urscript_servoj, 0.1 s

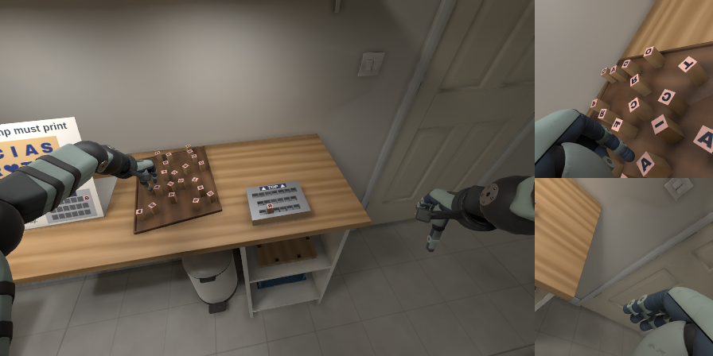R joints 170 66 38 136 82 1 -10, 398 -340 203, 0 0 -100, 94 -35 0, 81, tips 13 -10 103, 18 89 104, 3 90 105, -11 90 102. L joints 106 32 46 53 31 -18 -60, 695 322 68, 0 0 -100, -99 14 0, 12, tips 13 -22 104, 13 -56 105, 6 -37 62, -8 -34 55. Torso joints 718. Base. Head -4 43. Camera 137 -6 597, 73 -5 -68, -6 -100 0
servoj([2.9650, 1.1445, 0.6667, 2.3767, 1.4293, 0.0176, -0.1821]) # right
rq_move(0) # right
set_thumb([0.013, -0.010, 0.103]) # right
set_index([0.018, 0.089, 0.104]) # right
set_middle([0.003, 0.090, 0.105]) # right
set_ring([-0.011, 0.090, 0.102]) # right
servoj([1.8552, 0.5556, 0.8010, 0.9187, 0.5364, -0.3099, -1.0456]) # left
rq_move(218) # left
set_thumb([0.013, -0.022, 0.104]) # left
set_index([0.013, -0.056, 0.105]) # left
set_middle([0.006, -0.037, 0.062]) # left
set_ring([-0.008, -0.034, 0.055]) # left
set_torso([0.718])
set_base([0.000, 0.000, 0.0000])
set_head([-0.0647, 0.7512])

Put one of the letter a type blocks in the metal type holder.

servoj([2.9639, 1.1439, 0.6667, 2.3756, 1.4284, 0.0179, -0.1825]) # right
servoj([1.8086, 0.5013, 0.7928, 0.8234, 0.5175, -0.3480, -1.0478]) # left
rq_move(210) # left
set_thumb([0.013, -0.021, 0.104]) # left
set_index([0.013, -0.058, 0.105]) # left
set_middle([0.005, -0.036, 0.062]) # left
set_ring([-0.008, -0.033, 0.055]) # left
set_base([0.000, 0.000, -0.0001])
